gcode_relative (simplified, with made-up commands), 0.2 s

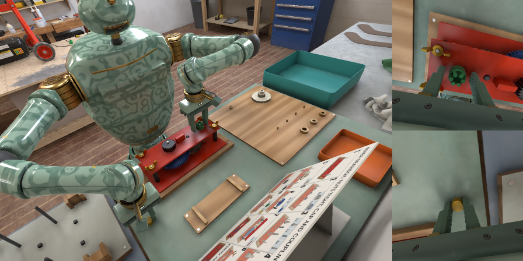R 533 -228 7, 0 0 -100, 0 -100 0, 21. L 407 93 103, -1 0 -100, -1 -100 0, 48. Base. Camera 878 -236 585, -63 41 -66, 63 76 -12

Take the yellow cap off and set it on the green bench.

T1 G91 G1 X0.0 Y0.0 Z0.0 A0.1 B-0.1 C0.0 S61.1
T2 G91 G1 X-0.5 Y-0.2 Z0.5 A0.0 B0.0 C0.0 S19.5
